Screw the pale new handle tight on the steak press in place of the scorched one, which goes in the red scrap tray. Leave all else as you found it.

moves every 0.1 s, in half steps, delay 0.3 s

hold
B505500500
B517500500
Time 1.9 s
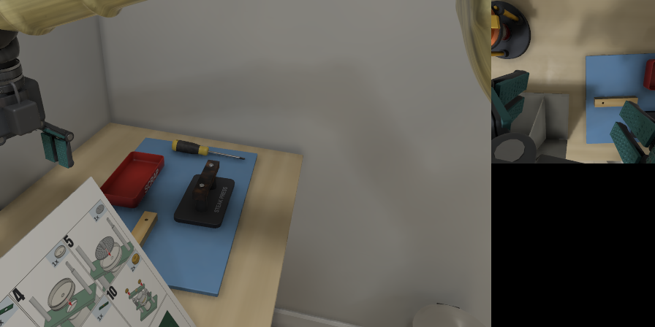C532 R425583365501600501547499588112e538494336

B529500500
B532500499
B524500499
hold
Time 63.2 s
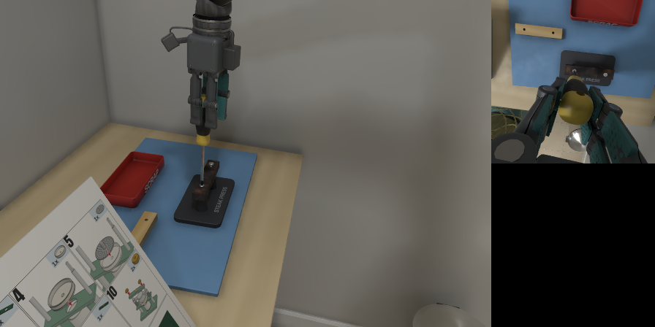C532 R487575418500600502524498597031e589474370

R495508510500390500500
R494508508500390500500
R490508506500388500500
R488506505500388500500e511560567
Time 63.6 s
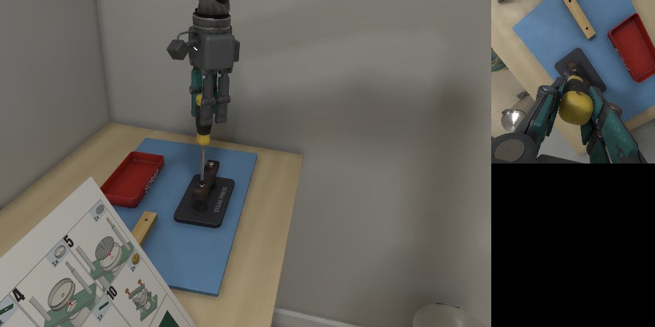C532 R487575421500600500444500583031e598483389

R489506502501390502500
R489502499500396503500
R493490498498434501500
R499478498498484501500
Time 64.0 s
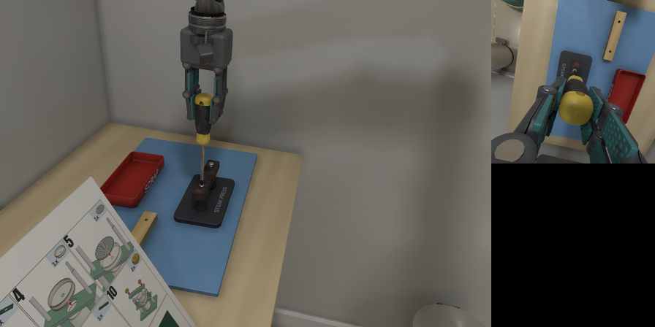C532 R485575422501600500401501514031e602495403

R506478498500544500500
R510490496500590500500
R509500495499608498500e496454453
R512500495499614498500e491452447
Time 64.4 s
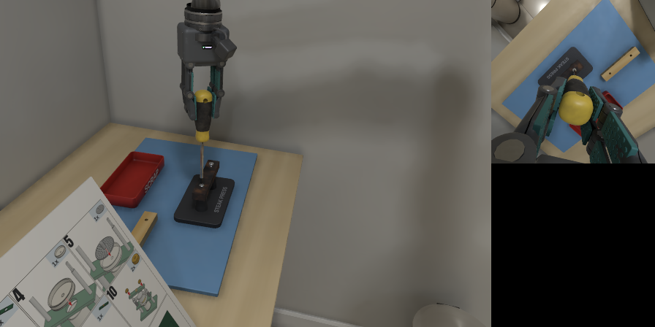C532 R483573422500600499406500466031e603500408

R510500494500616497500e486448438
R509498489500616497500
R507498486499616498500
R504498486500616500500
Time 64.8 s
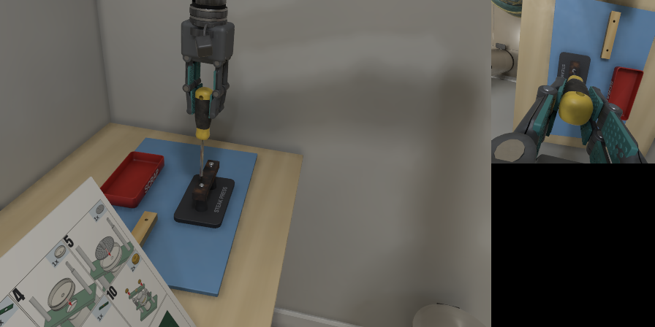C532 R485573422499600499408500540031e602491398

R502500487500616500500
R498498489499616498500
R495498488499618498500e445466413
R495500488500616497500e439472412
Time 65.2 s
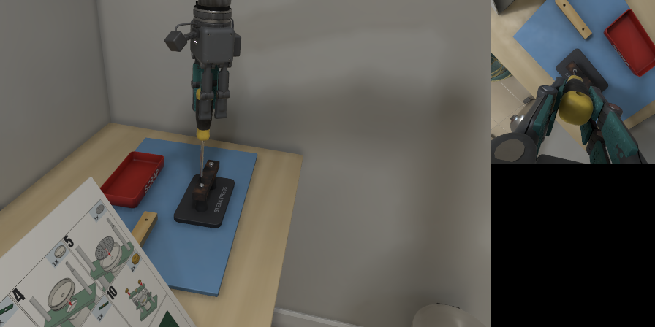C532 R487572420500600500462500592031e596479382

R494500490500614497500
R491500492499616498500
R488500495500616500500
R489500499502616499500
